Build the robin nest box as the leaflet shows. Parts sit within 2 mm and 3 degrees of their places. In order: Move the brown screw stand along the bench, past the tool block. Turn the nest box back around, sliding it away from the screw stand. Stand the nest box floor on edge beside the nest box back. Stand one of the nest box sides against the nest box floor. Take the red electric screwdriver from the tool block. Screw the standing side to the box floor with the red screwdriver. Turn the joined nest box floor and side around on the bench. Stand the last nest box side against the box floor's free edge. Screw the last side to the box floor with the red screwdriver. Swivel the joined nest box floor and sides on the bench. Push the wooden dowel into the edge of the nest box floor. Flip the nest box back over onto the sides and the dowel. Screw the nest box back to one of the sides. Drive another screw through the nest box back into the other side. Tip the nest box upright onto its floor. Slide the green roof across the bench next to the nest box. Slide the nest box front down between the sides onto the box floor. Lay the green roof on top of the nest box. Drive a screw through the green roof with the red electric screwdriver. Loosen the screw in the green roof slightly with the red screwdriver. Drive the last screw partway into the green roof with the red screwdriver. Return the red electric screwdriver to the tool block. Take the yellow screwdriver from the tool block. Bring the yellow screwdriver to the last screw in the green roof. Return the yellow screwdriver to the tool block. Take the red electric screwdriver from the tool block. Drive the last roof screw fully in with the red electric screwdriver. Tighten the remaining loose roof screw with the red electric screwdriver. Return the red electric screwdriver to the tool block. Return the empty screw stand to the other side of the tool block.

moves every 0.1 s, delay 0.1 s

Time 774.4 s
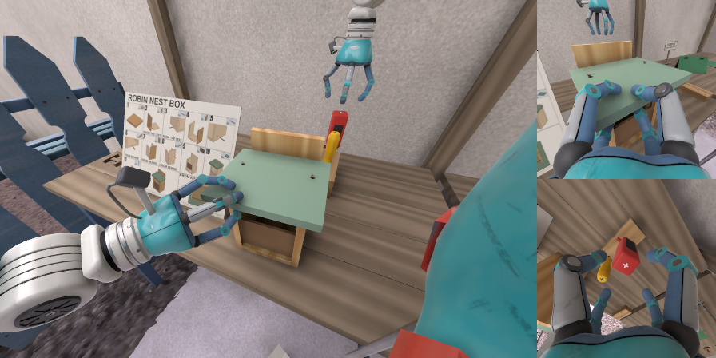C539 R556535385500600500593500464069t500459623i541500623m500542623r459500623e603467331 L487552302583502556541429442017t500517621i519500622m500487623r487500622e406506228 E458538

R501519498501488500500t500518496i474500493m500474493r526500493
R501523498501489500500t500500501i500500501m500499500r500500501e499507501
R501526498500492500500t500496501i506500501r494500501e496509502
R500527499500496500500m500512503
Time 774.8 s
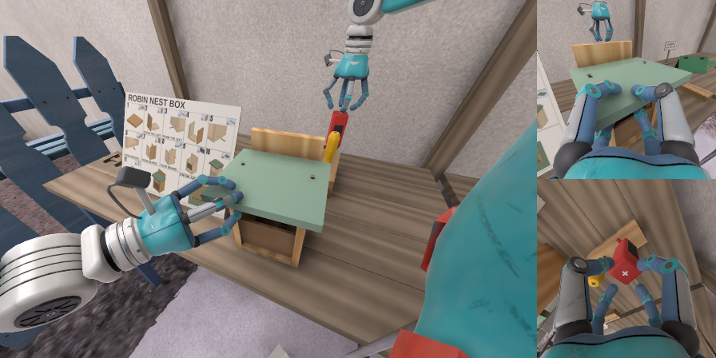C539 R557544384500600500598500480048t500468622i529500622m500529621r471500622e602471331 L487553302583502556541429442017t500517621i519500622m500487623r487500622e407506228 E458538

R500528499
R500528499
R501526499
R501521500
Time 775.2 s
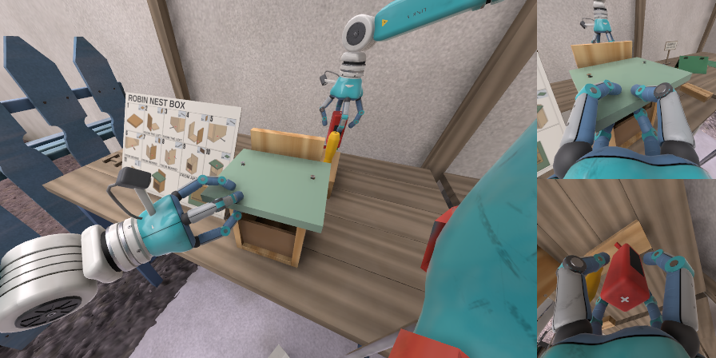C539 R556557384500600500598500482063t500462623i538500623m500538623r462500623e600477332 L487553302583502556541429442017t500517621i519500622m500487623r487500622e406506228 E458538

R500514500
R500509499
hold
R501500499500499500500
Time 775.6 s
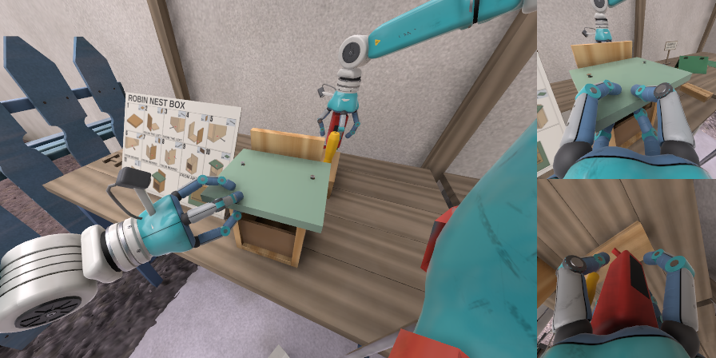C539 R557563384500600500598500482063t500462623i538500623m500538623r462500623e599480333 L487553302583502556541429442017t500517621i519500622m500487623r487500622e406506228 E458538

hold
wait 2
R500499499
R500500499
R500501500
